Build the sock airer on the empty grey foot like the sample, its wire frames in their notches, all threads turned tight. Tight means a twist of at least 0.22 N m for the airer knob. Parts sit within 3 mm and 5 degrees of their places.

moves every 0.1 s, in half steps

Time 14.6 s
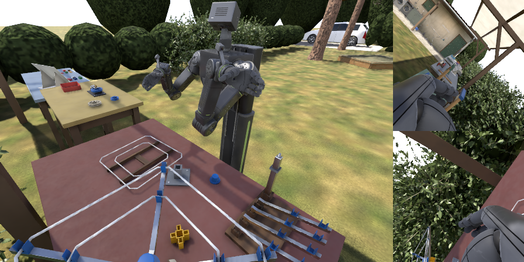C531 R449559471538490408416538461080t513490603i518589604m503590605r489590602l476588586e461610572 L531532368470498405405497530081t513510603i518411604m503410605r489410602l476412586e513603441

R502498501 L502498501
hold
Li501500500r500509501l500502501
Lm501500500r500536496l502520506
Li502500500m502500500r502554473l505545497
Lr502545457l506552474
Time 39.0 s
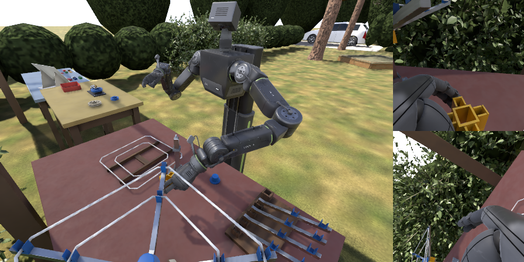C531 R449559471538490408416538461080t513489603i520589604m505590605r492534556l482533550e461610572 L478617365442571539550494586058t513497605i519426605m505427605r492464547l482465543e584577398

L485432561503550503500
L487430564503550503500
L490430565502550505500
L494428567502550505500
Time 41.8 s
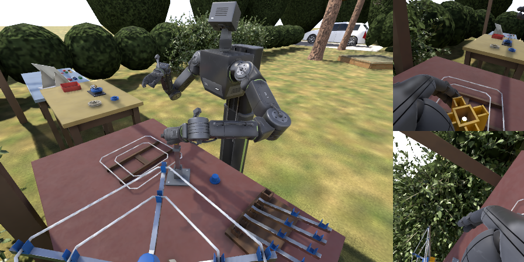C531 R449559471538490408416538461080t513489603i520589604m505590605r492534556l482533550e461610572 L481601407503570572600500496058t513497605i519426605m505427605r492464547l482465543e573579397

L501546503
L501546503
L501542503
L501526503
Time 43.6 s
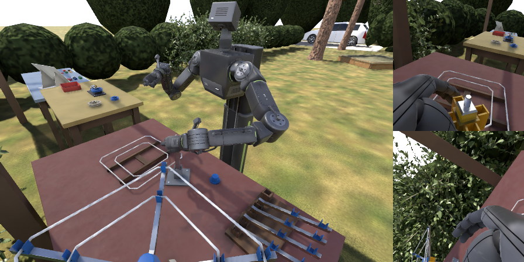C531 R449559471538490408416538461039t512514604i520565605m505566605r492534555l482533550e461610572 L481609408503570572600500496078t513506605i520415605m505416605r492466551l482467547e573582398

Rt501507499i500496500m500496499 Lr500500502
Rt500498500i500501500m500500501r500500501l501500500 Lr500500502l500500501
Ri500501500r500500501 Ll501500501
Rm500501500
L502498501r500500502l500500501
Ll500500502
R502500501499498497500 L500490494r500500502
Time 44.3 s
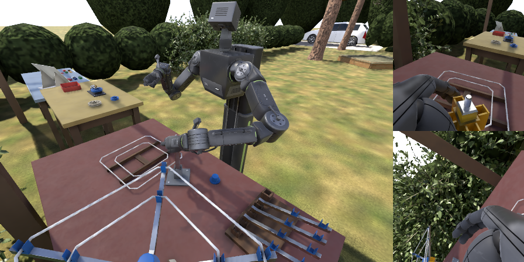C531 R449559471538490408416538461039t512513604i520565605m505565605r492534556l483533550e461610572 L481609407503570572600500496078t513506605i520415605m505416605r492466554l482467549e573582398

R504502502499498493500 L499478482
R505508498495494485500 L500466470
R509514495494490474500 L500460463e482482490
R510520491490488466500 L502458460e484472487
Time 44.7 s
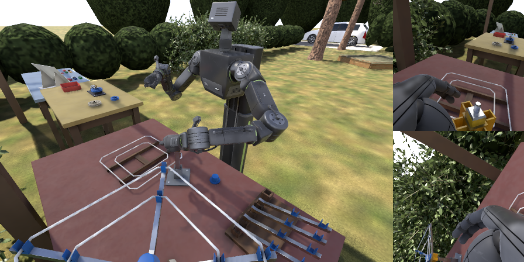C531 R450560470540485410421543457040t512513604i520565605m505565605r492534556l483533550e462611572 L481605403503570572600500496078t513506605i520415605m505416605r492466556l482467550e571581397

R513522490489486459500 L502462460498498499500e486466486
R513524490490486457500 L512474462492496499500e502460486
R515524491490484457500 L526492459484490498500e525462491
R515524491491486455500 L542510457473486497500e547462496
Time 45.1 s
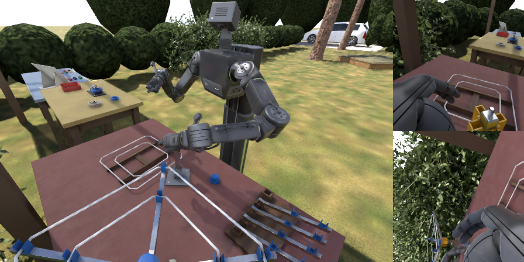C531 R452564468542469415437558448040t512513604i520565605m505565605r492534556l483533550e467615571 L482600395502572569600499498078t513506605i520415605m505416605r492466556l482467550e572574395

R515522491491486455500 L554522453466482494500e563458500
R515524491492486456500 L561528452459480494500e568460504
R515524489492486456500 L563530453458480491500e567452506
R515524491495486455500 L563530453458480491500e565448510
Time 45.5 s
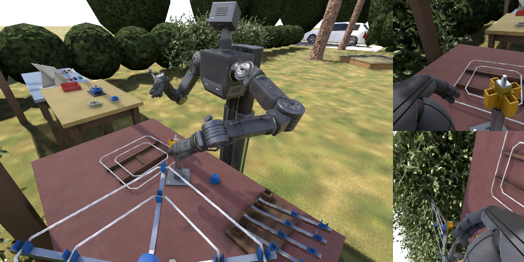C531 R454568466539454420459569440040t512513604i520565605m505565605r492534556l483533550e472618570 L491605386497585552599497510078t513506605i520415605m505416605r492466556l482467550e583567395

R516522492493488454500 L562528454457480489500
R516522492495488455500 L564526455457480489500
R517522490495488455500 L564524455457480489500
R517522490497488455500 L567522454458480487500
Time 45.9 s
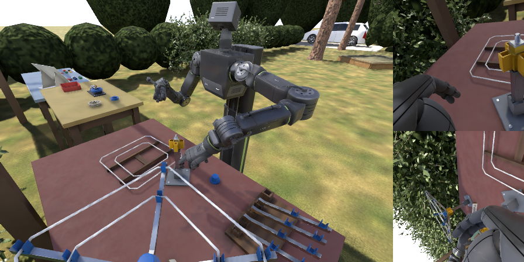C531 R457571464530441425484575436040t512513604i520565605m505565605r492534556l483533550e478621568 L502611377498596529597495523078t513506605i520415605m505416605r492466556l482467550e593556397

R516522492498488454500 L567520454458480487500
R518520492498488454500 L569520453459480485500
R518520492498488454500 L570518451459480485500
R519520491498490454500 L575516449459480483500
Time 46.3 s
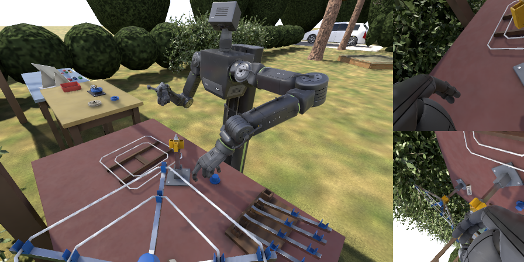C531 R459575462518433427509574434040t512513604i520565605m505565605r492534556l483533550e483624566 L514615367504600505593495536078t513506605i520415605m505416605r492466556l482467550e599546400

R518520492498490454500 L579514446459480483500
R518520492498490454500 L582510443459480483500
R518520492498490454500 L589510437461480484500
R519520491499490454500 L591514432462478482500
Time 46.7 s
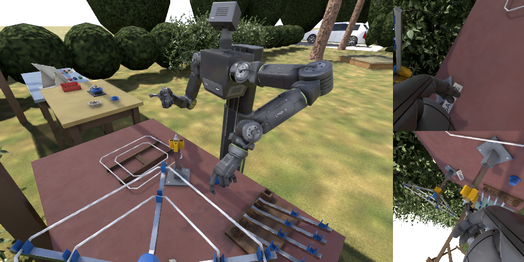C531 R462578460503429429533567434040t512513604i520565605m505565605r492534556l483533550e489626565 L528617357514597482588496548078t513506605i520415605m505416605r492466556l482467550e602538403

R521520491499490454500e514504504 L593520422462478482500
R521520491499490454500e512502507 L587530415461476479500
R518520492499490454500e516504504 L576540410462476478500
R518518492499490454500e516502502 L560550412464476477500
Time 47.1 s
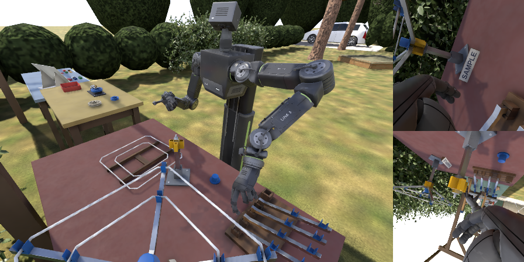C531 R465582458487430429554555436040t512513604i520565605m505565605r492534556l483533550e492627565 L543622342528589465580499560078t513506605i520415605m505416605r492466556l482467550e603540403

R519518491501490455500e508500508 L543554418469478476500
R521518491502490453500e508500506 L528548433475482481500
R520520493502490453500e517504501 L514536456482488486500
R520518493500490452500e514504502 L507520477489492491500
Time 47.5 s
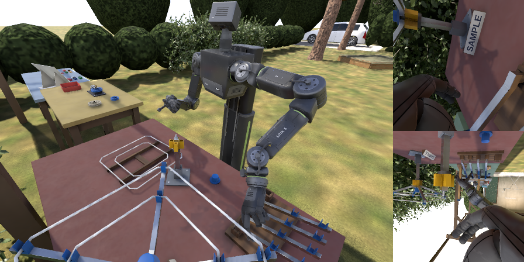C531 R467585456473437428571538440040t512513604i520565605m505565605r492534556l483533550e495627566 L549630329541579456573500568078t513506605i520415605m505416605r492466556l482467550e599551400

R520518493499490454500e504500506
R518514494501492461500 L501500498
R510510498
hold
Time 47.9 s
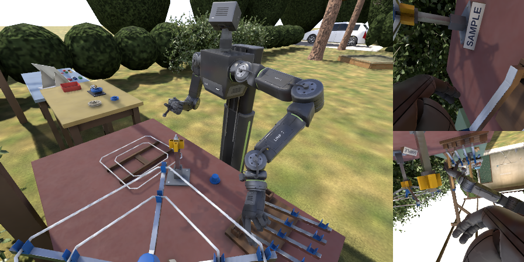C531 R470588455462444426580520444040t512513604i520565605m505565605r492534556l483533550e496627567 L550631327544577454572500569078t513506605i520415605m505416605r492466556l482467550e598553399

hold
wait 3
R500498504
R502498505
hold
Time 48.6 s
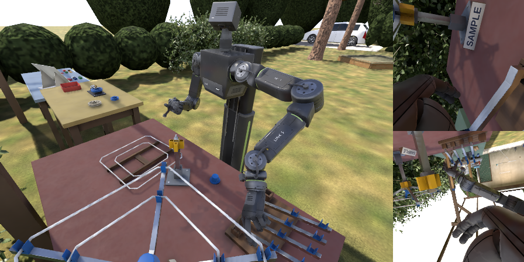C531 R470589455462445426581520444040t512513604i520565605m505565605r492534556l483533550e496627567 L550631327544577454572500569078t513506605i520415605m505416605r492466556l482467550e597553399

hold
hold
R506504500500496485500
R512510496502494468500
R518516492503492456500
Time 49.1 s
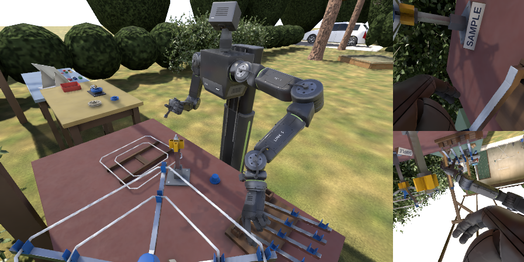C531 R471589454460448425583514446040t512513604i520565605m505565605r492534556l483533550e497627567 L550631327544577454572500569078t513506605i520415605m505416605r492466556l482467550e597553399

R519516491502492453500e512502498
R519518491502492453500e504500502
R519518491502492453500e502500501
R519518491502492453500
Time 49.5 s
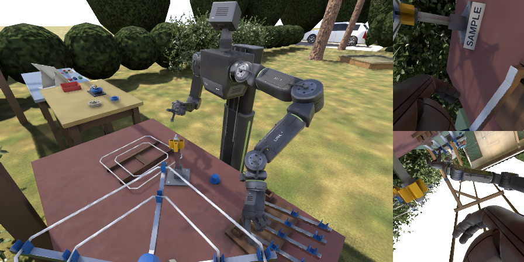C531 R473592453451459423586494449040t512513604i520565605m505565605r492534556l483533550e498627567 L550631327544577454572500569078t513506605i520415605m505416605r492466556l482467550e597553399

R519518491502492453500
R521518491504490454500
R521518491504490454500
R519518491504492454500
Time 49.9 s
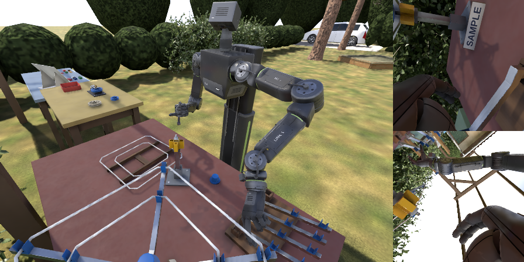C531 R477597450446477419583468454040t512513604i520565605m505565605r492534556l483533550e500628567 L550631327544577454572500569078t513506605i520415605m505416605r492466556l482467550e597553399

R519518491504492454500
R520518489504492454500
R520518489505492452500
R518518488505494452500
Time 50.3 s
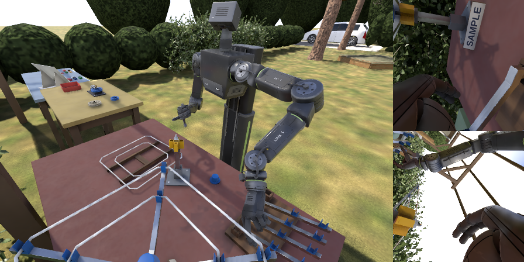C531 R480601448446494416573447457040t512513604i520565605m505565605r492534556l483533550e502628566 L550631327544577454572500569078t513506605i520415605m505416605r492466556l482467550e597553399

R517518490505494452500
R517518490504494454500
R520518489504492454500
R520518489504492454500
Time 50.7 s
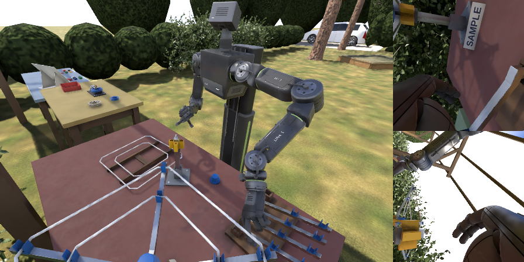C531 R483605445450511414557430457040t512513604i520565605m505565605r492534556l483533550e503628565 L550631327544577454572500569078t513506605i520415605m505416605r492466556l482467550e597553399

R518518488505494452500
R518520488507494453500
R519520486507494453500
R519522486506494455500
